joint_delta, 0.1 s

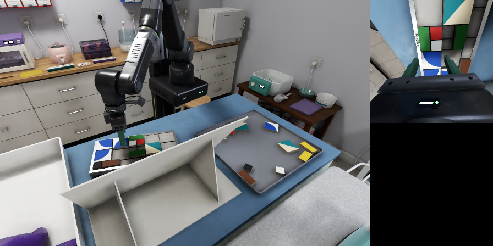R joints 55 52 71 0 57 59, 344 -518 54, 0 0 -100, 91 -41 0, 67. Torso joints 495. Base. Camera 944 -712 541, -62 52 -58, 64 77 1

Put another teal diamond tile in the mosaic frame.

R462472550500478483500 B500500500
